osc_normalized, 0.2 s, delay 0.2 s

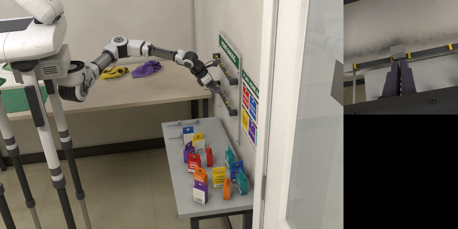R 916 142 275, 60 -1 -80, -1 -100 0, 4. Base. Camera 506 -1520 1093, 9 87 -48, 99 -14 -7

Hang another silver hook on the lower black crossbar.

[-0.020, 0.001, -0.009, 0.000, 0.000, 0.000, 1.00, 0.000, 0.000, 0.000]
